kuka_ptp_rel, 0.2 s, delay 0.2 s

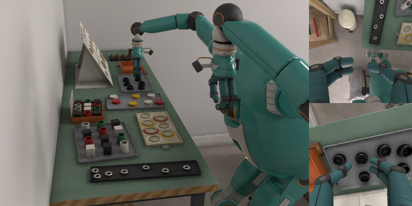R joints 78 112 -72 76 113 -76 -97, 402 -651 46, 1 0 -100, 15 99 0, 41, tips 0 -30 146, 12 28 147, -12 28 147. L joints 114 100 -42 123 -50 115 -27, 320 301 267, 0 0 -100, 0 -100 0, 29, tips 0 24 129, 12 -22 131, -12 -22 131. Torso joints 399. Base. Camera 665 1119 651, -18 -90 -40, -98 19 2

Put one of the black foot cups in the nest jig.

R: PTP_REL {A1 -1.02, A2 0.37, A3 -0.85, A4 1.37, A5 0.52, A6 2.04, A7 0.26}
R: GRIP(40.8)
L: GRIP(28.4)
